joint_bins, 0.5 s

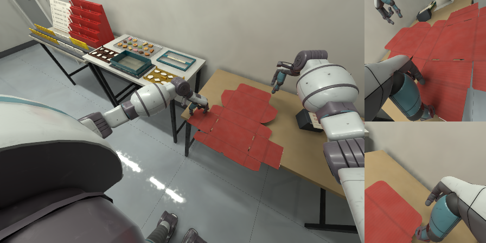R joints 78 12 -48 47 41 -63 12, 980 -95 166, -7 -1 -100, 98 20 -7, 40, tips 21 16 153, 22 99 155, 8 54 93. L joints 36 42 -30 96 60 -60 -24, 668 243 23, 0 0 -100, -68 73 0, 40, tips 21 -16 153, 22 -99 155, 8 -54 93. Torso joints 534. Base. Camera 133 38 721, 49 30 -82, 52 -85 0

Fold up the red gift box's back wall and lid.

131 122 129 112 128 134 124 86 128 128 128 128 128 128 128 128 128 128 127 128 125 128 129 126 85 129 128 128 128 128 128 128 128 128 127 128 128 128
